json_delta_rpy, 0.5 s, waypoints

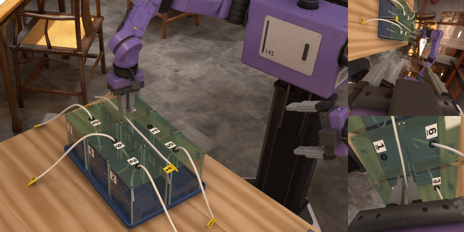R 614 -243 183, 0 0 -100, 96 -27 0, 14. L 566 260 354, -4 -90 -44, -9 -44 89, 94. Camera 1385 564 966, -63 -51 -59, -66 75 5

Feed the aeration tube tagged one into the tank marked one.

{"right": {"position": {"x": -0.9, "y": 0.5, "z": -26.4}, "rotation": {"roll": 0.2, "pitch": -0.1, "yaw": -0.8}}, "left": {"position": {"x": -0.1, "y": 0.0, "z": 0.1}}}
